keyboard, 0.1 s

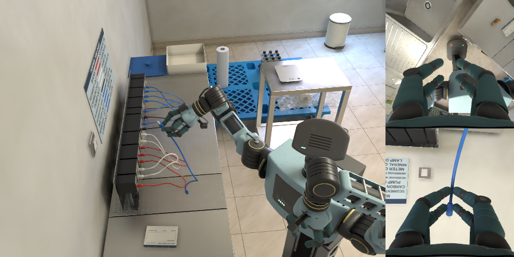R -143 881 989, -83 54 -10, 12 1 -99, 0, tips 19 -4 131, 19 13 132, -19 13 130, -19 -12 130. L 247 826 501, 0 100 0, -64 0 77, 22, tips 19 19 131, 19 -19 131, -19 -19 131, -19 19 132. Base. Camera 2325, -4 67 75, 100 6 0

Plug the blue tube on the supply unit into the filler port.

R> x1 L> d1 s1 B -3 -4 0.0
